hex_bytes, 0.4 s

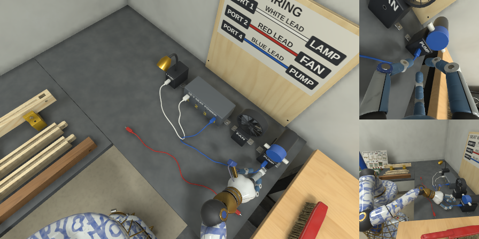R 300 746 162, 72 46 52, 70 -42 -58, 30, tips 0 -23 146, 21 11 147, -19 12 146. Base. Camera 826, 4 90 44, 100 -4 0

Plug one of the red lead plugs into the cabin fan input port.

7547C55AD482575AA6CAB800800800800800800800800800800800800
